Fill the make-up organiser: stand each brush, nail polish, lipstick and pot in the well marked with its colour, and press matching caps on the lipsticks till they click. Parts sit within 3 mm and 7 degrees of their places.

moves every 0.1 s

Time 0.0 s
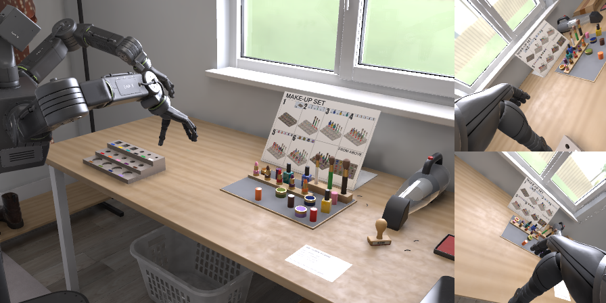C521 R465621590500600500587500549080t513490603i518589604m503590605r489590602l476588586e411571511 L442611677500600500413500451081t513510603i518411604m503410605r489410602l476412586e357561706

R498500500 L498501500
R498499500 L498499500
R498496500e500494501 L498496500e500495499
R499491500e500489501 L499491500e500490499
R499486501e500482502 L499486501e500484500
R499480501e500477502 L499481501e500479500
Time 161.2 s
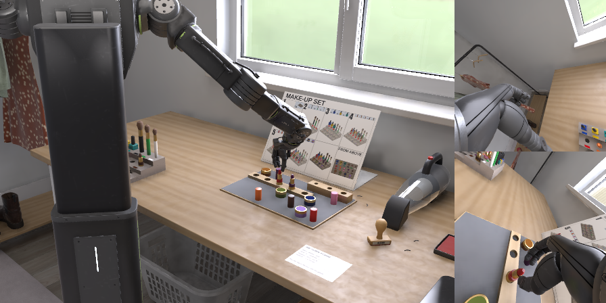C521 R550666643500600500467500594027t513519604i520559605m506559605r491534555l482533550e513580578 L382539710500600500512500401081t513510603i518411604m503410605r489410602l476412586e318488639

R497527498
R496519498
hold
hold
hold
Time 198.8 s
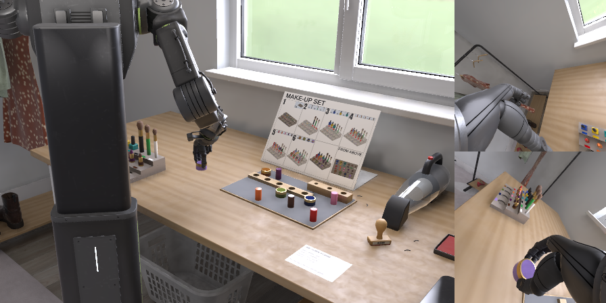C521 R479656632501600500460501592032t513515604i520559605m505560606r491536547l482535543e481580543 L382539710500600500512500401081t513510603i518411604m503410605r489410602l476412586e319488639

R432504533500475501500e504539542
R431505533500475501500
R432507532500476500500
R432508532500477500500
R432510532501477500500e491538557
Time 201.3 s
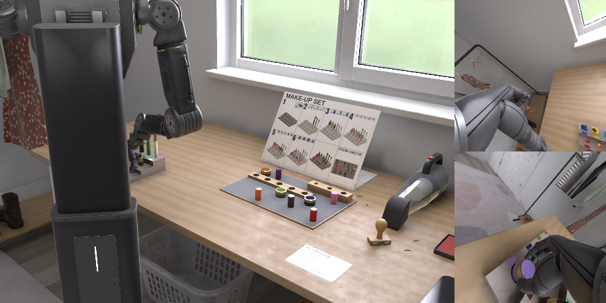C521 R410675667500600500410500543032t513515604i520560605m505560606r491536547l482535543e468609598 L382539710500600500512500401081t513510603i518411604m503410605r489410602l476412586e319488639

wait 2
R498501499501500500500
Rt502512499i499494499r500501500e507499512
R497503499
R498505499501500500500e510498516
R499507499
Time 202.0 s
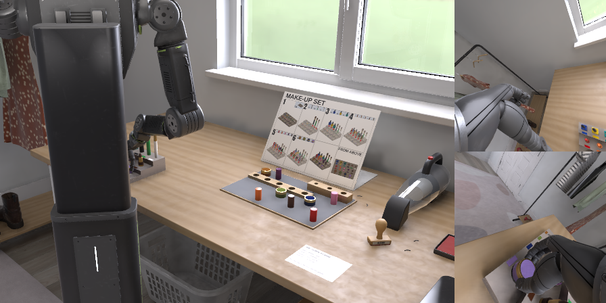C521 R409676667500600501410500544031t514515605i520560606m505560606r491536547l482535543e469609599 L382539710500600500512500401081t513510603i518411604m503410605r489410602l476412586e319488639

R499507499
R499507499
R499507498
hold
Rt500512498
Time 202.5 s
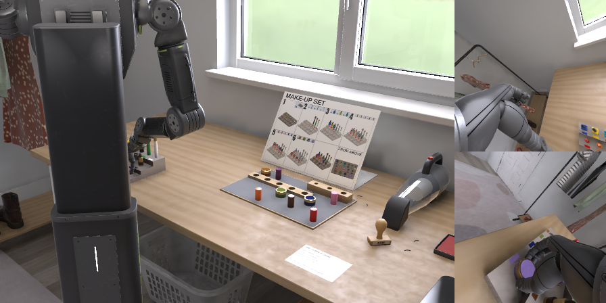C521 R409678667500600501410500544031t514515605i520560606m505560606r491536547l482535543e470609600 L382539710500600500512500401081t513510603i518411604m503410605r489410602l476412586e319488639

hold
hold
R499501499t500506499i499497499m500497499
R499502499t501500500i500500501m500499500
Rt500499500i500501500m500501500
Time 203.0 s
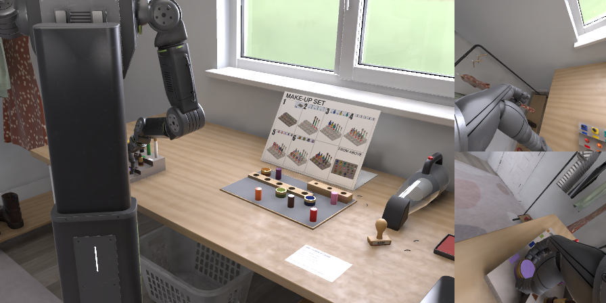C521 R409678668500600501410499544034t514514605i520561606m505560606r491536547l482535543e470609600 L382539710500600500512500401081t513510603i518411604m503410605r489410602l476412586e319488639

Rt500499500i500502500m500502500
Rt500498500m500503500
R499501498t500497500i500503500m500503500
Rt500492500i500508500m500509500r500499503l500499503
Rt499492499m500510499
Rm500509499r500498506l501498505
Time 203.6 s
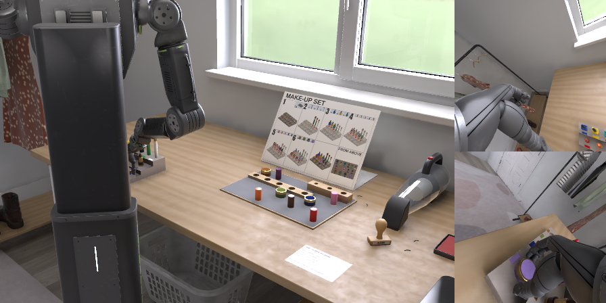C521 R409679667500600501410499544051t513506605i520569606m505571605r491535550l481534545e470609600 L382539710500600500512500401081t513510603i518411604m503410605r489410602l476412586e319488639

Rt499501499m500504499r500500503l500500503
R499498498t500502500i500502500m499500500r500501503l500500502
R500488498t500502500m500498500r500500502l500500501
R502476497500501500500
R511464494500504500500l500500501
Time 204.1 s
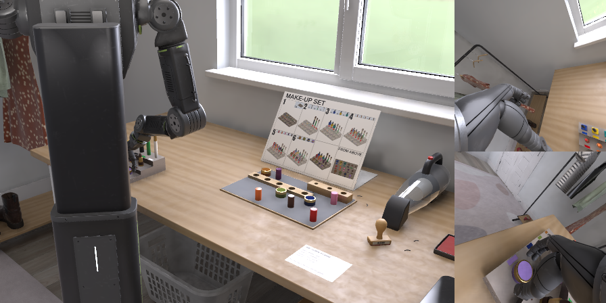C521 R410674667500600501410499544051t513507604i520571606m505571605r491535554l482533548e471608599 L382539710500600500512500401081t513510603i518411604m503410605r489410602l476412586e319488639

R523457490500509500500r500500501
R539457484500514500500r500500501l501500501
R552462480500518500500
R561469476500521499500r500499501e536481457
R566476474500522499500l500499501e533477454
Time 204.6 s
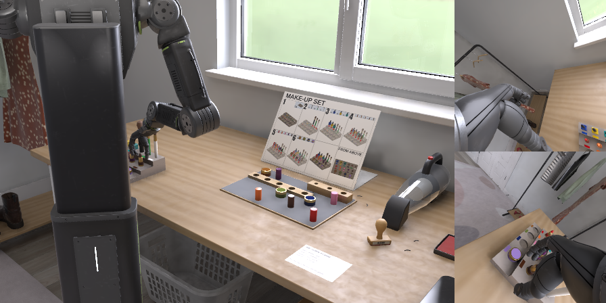C521 R427659661499600501421499561051t513507604i520571606m505571605r491534555l482533549e481604585 L382539710500600500512500401081t513510603i518411604m503410605r489410602l476412586e319488639

R569482474500524499500
R570486474500525499500
R569489474500526499500
R567492474500526499500
R565494475500527499500
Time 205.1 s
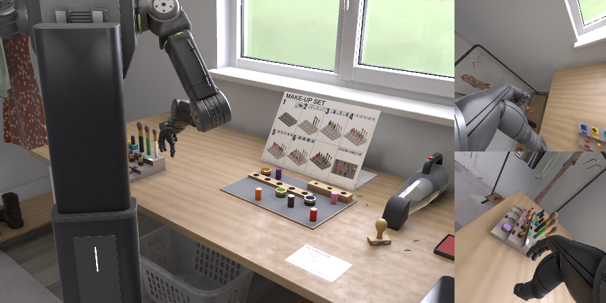C521 R451654653499600501443499582051t513507604i520571606m505571605r491534556l482533550e490593565 L382539710500600500512500401081t513510603i518411604m503410605r489410602l476412586e319488639

R564496475500527499500e503476467
R563497476500527499500e499479471
R562498476500527499500e497482475
R562500476500527499500e496484480
R561501476500527499500e495488484
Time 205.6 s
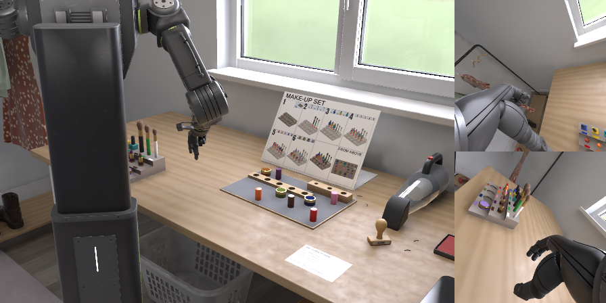C521 R477653643499600500478500598051t513507604i520571606m505571605r491534556l482533550e488583550 L382539710500600500512500401081t513510603i518411604m503410605r489410602l476412586e319488639

R561502476500527499500e494491488
R561502477500527499500e494494491
R561503476500527499500e494498495
R561504476500527499500e495501498
R562505476500527499500e496504502
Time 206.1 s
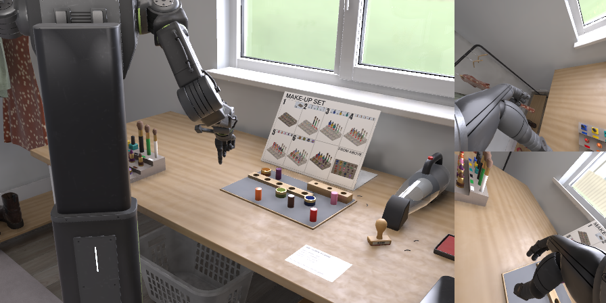C521 R499653636500600500509500600051t513507604i520571606m505571605r491534556l482533550e484578543 L382539710500600500512500401081t513510603i518411604m503410605r489410602l476412586e319488639

R562506476500527499500e498507505
R563507476500527499500e500510508
R564508475500527499500e502513512
R566509475500527499500e505515515
R568510474500527499500e509516519
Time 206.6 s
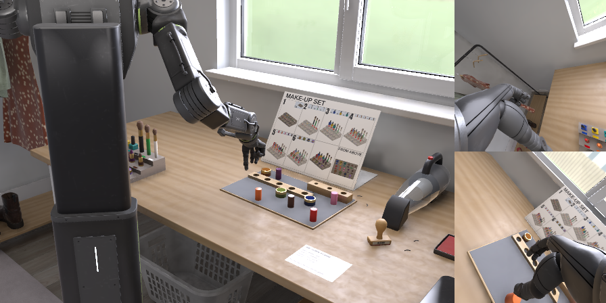C521 R526656627500600500546500589051t513507604i520571606m505571605r491534556l482533550e482580543 L382539710500600500512500401081t513510603i518411604m503410605r489410602l476412586e319488639

R569512473500527499500e513517522
R570513473500526499500e517517526
R571515473500525499500e522516530
R571517473500524499500e527515534
R568519473500522499500e532513537
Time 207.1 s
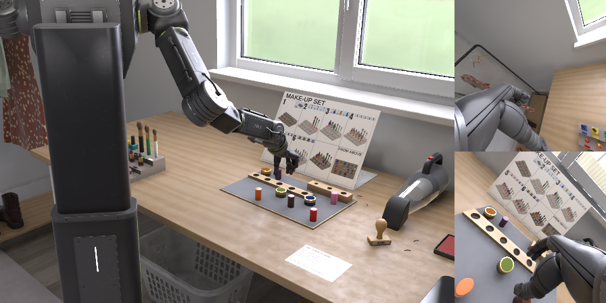C521 R550661618500600500570500571051t513507604i520571606m505571605r491534556l482533550e486584550 L382539710500600500512500401081t513510603i518411604m503410605r489410602l476412586e319488639

R564521475500519499500e535511539
R554521479500514499500
R543519483500509499500
R527513488
R515507493499503499500
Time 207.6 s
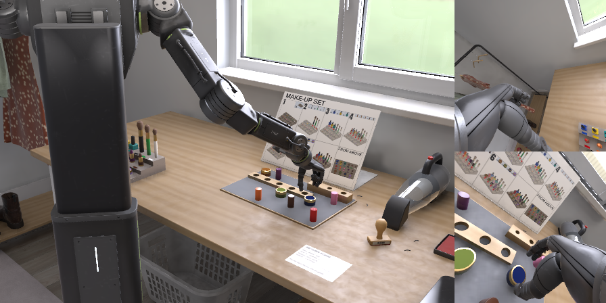C521 R570668611499600501582500558051t513507604i520571606m505571605r491534556l482533550e497585559 L382539710500600500512500401081t513510603i518411604m503410605r489410602l476412586e319488639

hold
hold
R499501498
hold
R498503499
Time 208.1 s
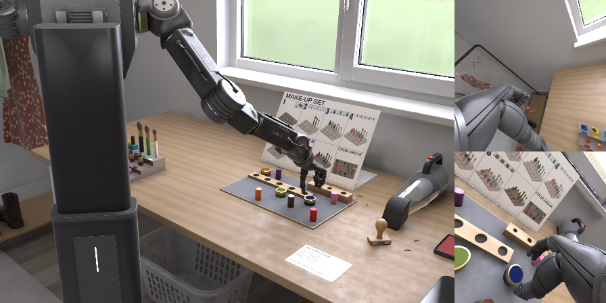C521 R572669610500600500583500556051t513507604i520571606m505571605r491534556l482533550e498585561 L382539710500600500512500401081t513510603i518411604m503410605r489410602l476412586e319488639

R498512499501500500500
R498522499
R498528499
R499528498
R499519498
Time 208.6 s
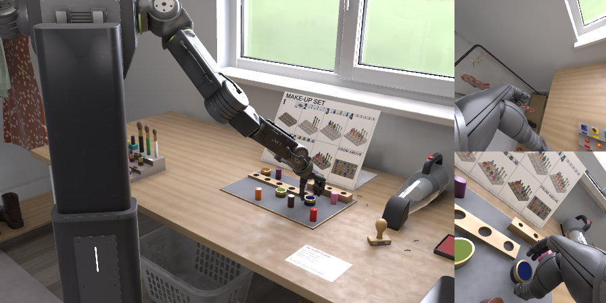C521 R572678610500600501583500556051t513507604i520571606m505571605r491534556l482533550e500587566 L382539710500600500512500401081t513510603i518411604m503410605r489410602l476412586e319488639

R499511498
hold
hold
hold
hold
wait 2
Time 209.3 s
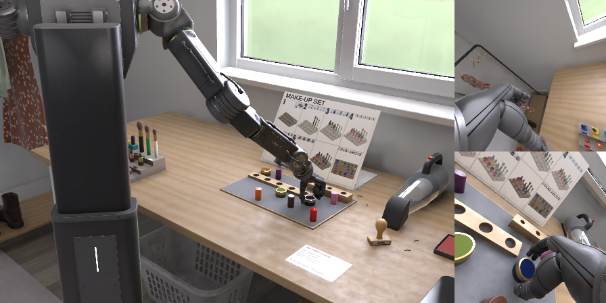C521 R572679610500600500583500556051t513507604i520571606m505571605r491534556l482533550e501587568 L382539710500600500512500401081t513510603i518411604m503410605r489410602l476412586e319488639

R497499499
R496498499
hold
hold
R498499500
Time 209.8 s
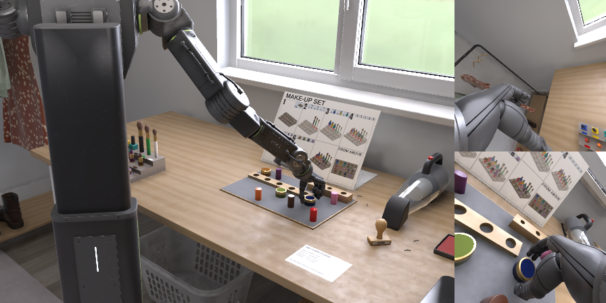C521 R572679610500600500583500556051t513507604i520571606m505571605r491534556l482533550e501587567 L382539710500600500512500401081t513510603i518411604m503410605r489410602l476412586e319488639

hold
hold
R498500500t500506500i500497499m500495500
R498501500
Ri500496500m500495500
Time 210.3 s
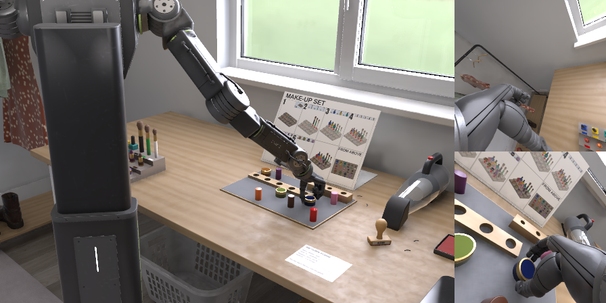C521 R572679610500600500583500556044t513511604i520568605m505567605r491534556l482533550e501587568 L382539710500600500512500401081t513510603i518411604m503410605r489410602l476412586e319488639

Rt500504500i500495500m500495500
Rt500504500i500495500m500496500
Ri500495500m500496500
Rt500504500i500496500m500496500
Rt500499500i500496500m500496500
Rt500501500i501500500m500499500
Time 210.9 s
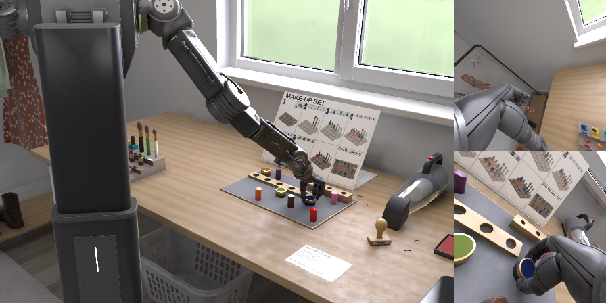C521 R572679610500600500583500556034t513515605i520561605m505561605r491534556l482533550e501587568 L382539710500600500512500401081t513510603i518411604m503410605r489410602l476412586e319488639

Rt500506499i500499499m500499499r500500499l501500499
Rt500512498i500497499m500497499r500500497l501500498
Ri499496499
Ri499495500m500495499l501500498
Ri499494500m500494499r500500498l501500498
R497498500r500500498
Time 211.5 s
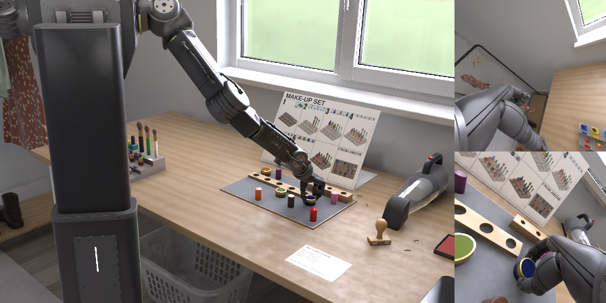C521 R572679610500600500583500556032t513517604i520561605m506562605r492534553l483533547e501587568 L382539710500600500512500401081t513510603i518411604m503410605r489410602l476412586e319488639

R495489500t501510499r500500498l500500498
R491478502
R480466507r500500498l500500498
R467459511500499500500
R452458514500495500500
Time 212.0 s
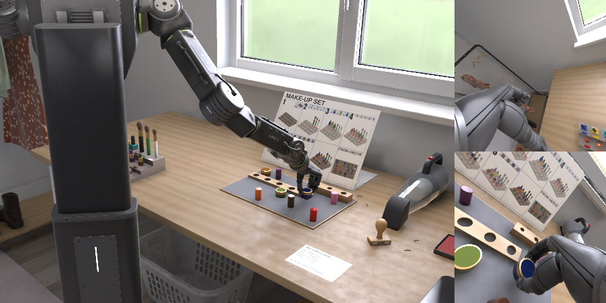C521 R568671612500600500582500557032t513516605i520561606m506561605r492533550l482533545e495587560 L382539710500600500512500401081t513510603i518411604m503410605r489410602l476412586e319488639

R442461517500491500500r500501498l500501499
R435467520500486500500
R430473522501483500500
R427478522501481500500
R425482522501480501500
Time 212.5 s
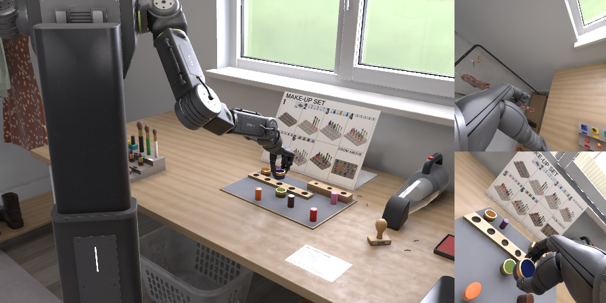C521 R544658620501600500572500569032t513516605i520561606m506561605r492534548l482534544e481586548 L382539710500600500512500401081t513510603i518411604m503410605r489410602l476412586e319488639

R425485522501478501500
R424487523500477501500
R424489523500476501500
R423491523500475501500
R423493524501474502500
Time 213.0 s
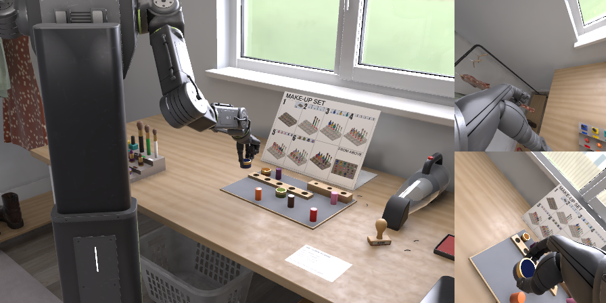C521 R516653629501600499549500587032t513516605i520561606m506561605r492534548l482534544e473583543 L382539710500600500512500401081t513510603i518411604m503410605r489410602l476412586e319488639

R423495523501474502500
R423496523500473502500
R423498523500473501500e514510514
R423499524500473501500e528510519
R423501524500473501500e534512525
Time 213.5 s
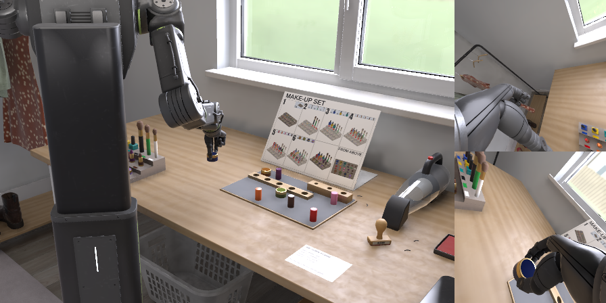C521 R488651639501600500516500599032t513516605i520561606m506561605r492534548l482534544e472583543 L382539710500600500512500401081t513510603i518411604m503410605r489410602l476412586e319488639

R424503524500472501500e532518531
R424505524500472501500e524524537
R424506525500473501500
R423507525500473501500
R424509526500474501500
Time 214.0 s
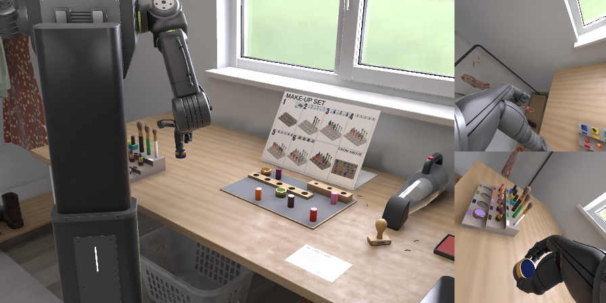C521 R462652648501600500485500599032t513516605i520561606m506561605r492534548l482534544e477591553 L382539710500600500512500401081t513510603i518411604m503410605r489410602l476412586e319488639

R425511526500474501500
R426513527500475501500
R427515528500476501500
R427518528500477501500
R428520529500478501500e492525572
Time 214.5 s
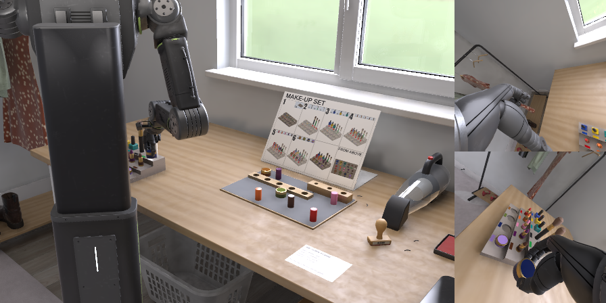C521 R435657659501600500454500589032t513516605i520561606m506561605r492534548l482534544e474603572 L382539710500600500512500401081t513510603i518411604m503410605r489410602l476412586e319488639

R429523530500479501500e491521575
R432526531500481501500e492516580
R436529530500484500500e489511580
R443531529500488500500e488505579
R453530525500492500500e487500569
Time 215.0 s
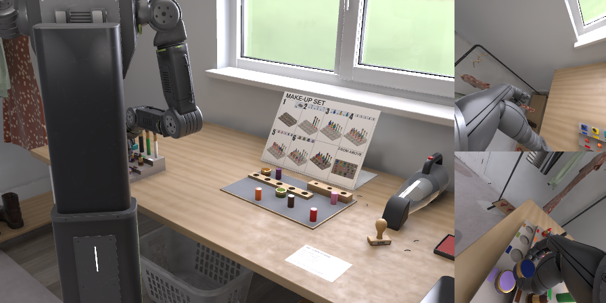C521 R408666672500600500434500575032t513516605i520561606m506561605r492534548l482534544e468609598 L382539710500600500512500401081t513510603i518411604m503410605r489410602l476412586e319488639

R465527521e485497554
R478519513e489497537
hold
R495505501
hold
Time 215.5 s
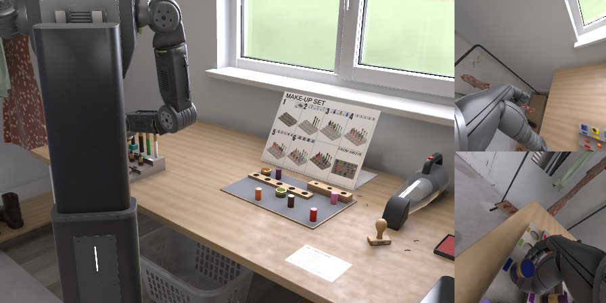C521 R397674679500600500430500572032t513516605i520561606m506561605r492534548l482534544e463609610 L381539710500600500512500401081t513510603i518411604m503410605r489410602l476412586e319488639

hold
hold
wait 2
R499501498
R500502498
hold
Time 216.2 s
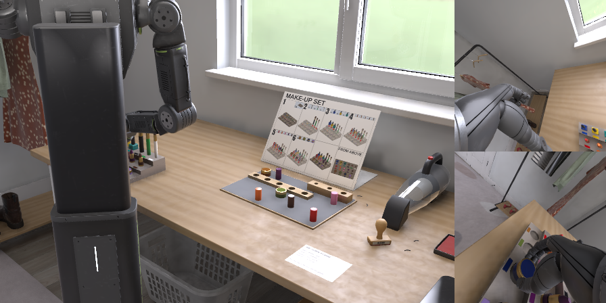C521 R397674679500600500430500572032t513516605i520561606m506561605r492534548l482534544e463609610 L382539710500600500512500401081t513510603i518411604m503410605r489410602l476412586e319488639

hold
R499501498
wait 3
R498501498
R498502498
R498504498
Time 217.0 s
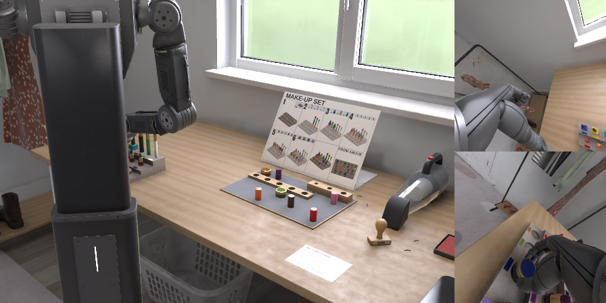C521 R397675679500600500430500572032t513516605i520561606m506561605r492534548l482534544e463609610 L382539710500600500512500401081t513510603i518411604m503410605r489410602l476412586e319488639

R498506498
R499507498
R499507498
R499507499
R499506499
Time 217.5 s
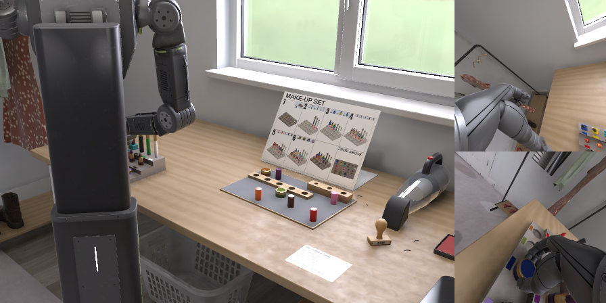C521 R397677679500600500430500572032t513516605i520561606m506561605r492534548l482534544e462609610 L382539710500600500512500401081t513510603i518411604m503410605r489410602l476412586e319488639

hold
R499502498
hold
hold
hold
R499501498t501508499i500497499m499496499r500501499l500501499
